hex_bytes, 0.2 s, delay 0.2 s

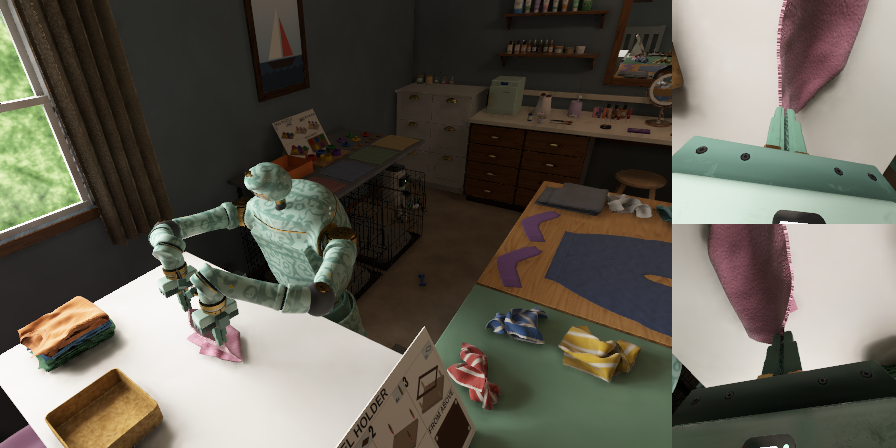R -520 812 966, 1 100 -5, -70 -3 -71, 3. L -372 811 817, -5 100 2, 71 3 70, 3. Base. Camera 920, -3 49 87, 100 6 0

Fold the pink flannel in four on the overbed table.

7EA7C367A7C180B79CFCD83A89667C84B7FC79FFF5800800800
